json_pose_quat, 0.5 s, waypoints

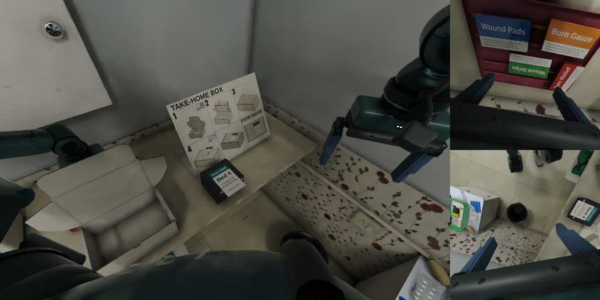R 396 -131 364, 0 0 -100, 0 100 0, 110. L 353 579 104, 21 23 -95, -77 64 -2, 110. Base. Head 19 46. Camera 106 26 634, 66 23 -72, 33 -94 0
{"right": {"position": [0.396, -0.131, 0.364], "rotation": [0.000, 0.000, -1.000, 0.000], "gripper": 0.110}, "left": {"position": [0.353, 0.579, 0.104], "rotation": [0.146, -0.419, 0.894, 0.059], "gripper": 0.110}, "base": [0.000, 0.000, 0.000], "head": [0.334, 0.800]}

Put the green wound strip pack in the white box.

{"left": {"position": [0.355, 0.591, 0.027], "rotation": [0.128, -0.454, 0.879, 0.070]}}
